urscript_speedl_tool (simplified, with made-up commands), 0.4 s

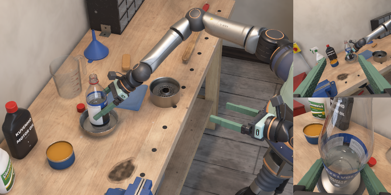R -257 1242 1286, -79 57 -21, -26 -1 97, 70. L 164 967 969, -80 14 58, 60 23 77, 80. Camera 1339, -4 68 73, 100 5 0

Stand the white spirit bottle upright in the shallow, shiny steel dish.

right: speedl(in_tool([-0.001, 0.002, -0.007, 0.00, 0.00, 0.00]), a=5)
right: rq_move(0)
left: speedl(in_tool([0.000, 0.000, 0.000, 0.00, 0.00, 0.00]), a=5)
left: rq_move(0)
